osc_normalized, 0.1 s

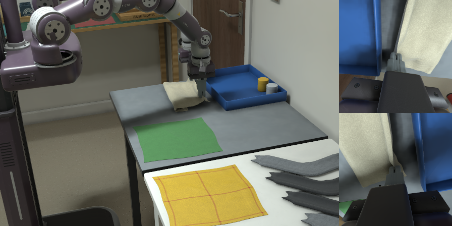R 578 -65 45, 1 4 -100, 100 -7 1, 2. L 596 110 44, 2 -4 -100, -100 7 -2, 2. Base. Camera 70 -1647 766, 21 88 -43, 97 -25 -5

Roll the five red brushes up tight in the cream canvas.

[-0.001, -0.004, -0.020, 0.000, 0.000, 0.000, 1.00, -0.004, -0.001, -0.019, -0.009, -0.012, -0.001, 0.99, 0.000, 0.000, 0.000]
